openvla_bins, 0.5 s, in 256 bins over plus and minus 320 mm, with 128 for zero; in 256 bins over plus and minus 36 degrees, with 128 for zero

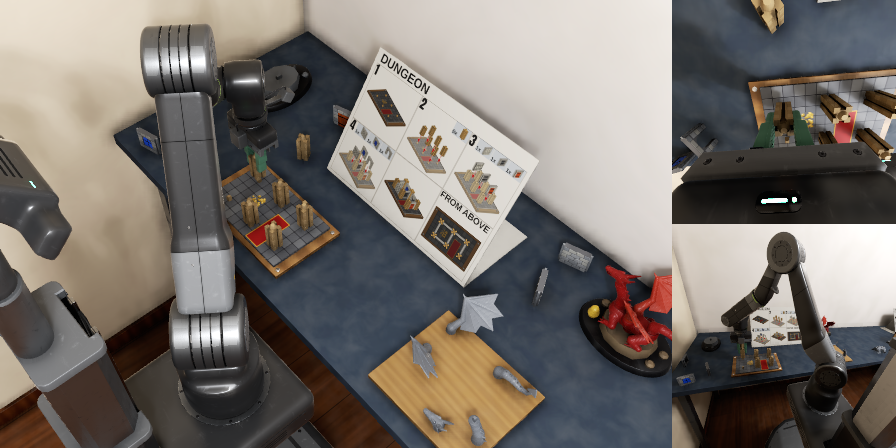R -169 -133 1620, 1 62 79, 65 59 -48, 23. Base. Camera 1271, -1 -62 -79

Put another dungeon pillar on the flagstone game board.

128 131 132 128 128 128 0 128 128 128
